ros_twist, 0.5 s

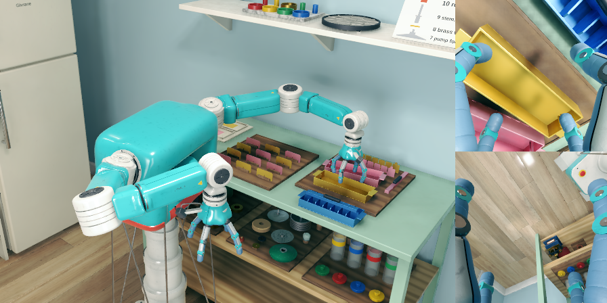R 392 -315 206, 0 0 -100, 0 100 0, 126, tips 0 -73 123, 72 0 123, 0 72 123, -72 0 123. L 557 403 106, 0 -1 -100, -20 -98 1, 97, tips 0 55 123, 55 0 123, 0 -55 123, -55 0 123. Base. Camera 911 -1269 1006, -41 80 -44, 89 46 2

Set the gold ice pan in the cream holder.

right_twist: {linear: {x: 0.000, y: 0.000, z: 0.000}, angular: {x: 0.00, y: 0.00, z: 0.00}}
right_gripper: {position: 0.126}
right_thumb: {thumb_x: 0.000, thumb_y: 0.000, thumb_z: 0.000}
right_index: {index_x: 0.000, index_y: 0.000, index_z: 0.000}
right_middle: {middle_x: 0.000, middle_y: 0.000, middle_z: 0.000}
right_ring: {ring_x: 0.000, ring_y: 0.000, ring_z: 0.000}
left_twist: {linear: {x: 0.011, y: 0.035, z: -0.029}, angular: {x: 0.01, y: 0.01, z: -0.01}}
left_gripper: {position: 0.097}
left_thumb: {thumb_x: 0.000, thumb_y: 0.000, thumb_z: 0.000}
left_index: {index_x: 0.000, index_y: 0.000, index_z: 0.000}
left_middle: {middle_x: 0.000, middle_y: 0.000, middle_z: 0.000}
left_ring: {ring_x: 0.000, ring_y: 0.000, ring_z: 0.000}
cmd_vel: {linear: {x: 0.000, y: 0.000}, angular: {z: 0.000}}
